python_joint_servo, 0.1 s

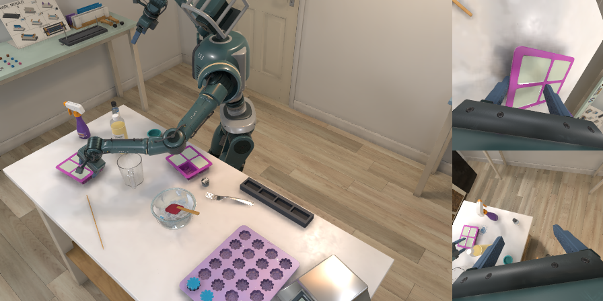R joints 138 26 -91 108 -77 101 -84, 398 -92 1322, 54 -17 -82, -31 -95 0, 101. L joints 57 48 -48 59 83 -66 -129, 628 379 949, 41 -34 -85, 67 -52 53, 68. Torso joints 459. Base. Camera 107 1601 2053, -4 -76 -65, -100 7 -2
right.servo_j([2.416, 0.462, -1.584, 1.883, -1.338, 1.769, -1.462])
right.gripper.move(0.101)
left.servo_j([0.991, 0.829, -0.839, 1.035, 1.453, -1.157, -2.251])
left.gripper.move(0.068)
torso.move(0.459)
base.move(0.000, 0.000, 0.000)

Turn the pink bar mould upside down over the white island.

right.servo_j([2.416, 0.463, -1.584, 1.884, -1.338, 1.769, -1.462])
left.servo_j([0.959, 0.870, -0.802, 1.096, 1.485, -1.123, -2.245])
left.gripper.move(0.054)
